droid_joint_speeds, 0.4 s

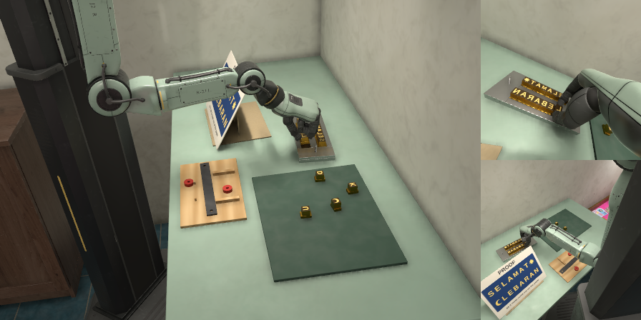R joints -44 -12 103 -4 -49 22, 390 321 46, -1 20 -98, 89 45 8, 5, tips 20 39 148, 21 72 150, 8 54 76, -14 51 68. Torso joints 760. Base. Camera 847 -740 757, -45 70 -56, 87 49 -8

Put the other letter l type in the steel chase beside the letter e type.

[0.02, 0.12, -0.07, 0.07, -0.24, -0.04, 1.00, 0.000, 0.000, 0.000, 0.000, 0.000, 0.000, 0.000, 0.000, 0.000, 0.000, 0.000, 0.000, 0.000, 0.000, 0.000, 0.000]
